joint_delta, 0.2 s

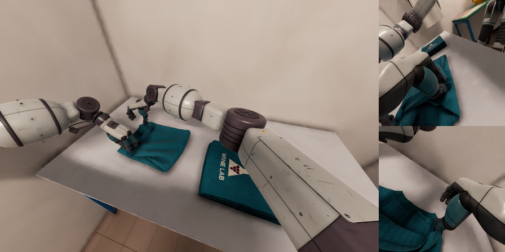R joints 104 -9 -85 52 97 -43 -32, 782 417 51, 3 19 -98, 15 97 19, 61, tips 21 17 153, 30 98 155, 6 98 154. L joints 98 77 -85 102 134 -68 -91, 565 361 50, -4 -22 -97, 15 96 -23, 0, tips 21 -43 153, 31 -62 155, 4 -62 154. Torso joints 405. Base. Head 9 43. Camera 229 12 561, 72 11 -68, 15 -99 0

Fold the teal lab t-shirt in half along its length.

R498500501501498506498499t500500500i500500500m500500500 L503500499504483501513500t504464484i497524488m502510495 B500500500 E500500
